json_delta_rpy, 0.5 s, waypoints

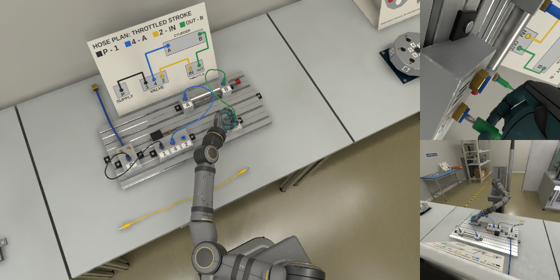R 622 -126 938, 2 -96 -27, 100 2 0, 2, tips 15 28 90, 15 47 91, 5 38 53. Camera 191 247 2048, 32 -21 -92, -44 -89 4

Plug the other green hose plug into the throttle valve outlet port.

{"arm": {"position": {"x": -3.8, "y": 0.6, "z": -8.7}, "grip": 0.01, "thumb": {"thumb_x": 5.2, "thumb_y": 25.1, "thumb_z": -16.0}, "index": {"index_x": 6.0, "index_y": -22.1, "index_z": -18.1}, "middle": {"middle_x": 0.0, "middle_y": 0.0, "middle_z": -0.1}}}
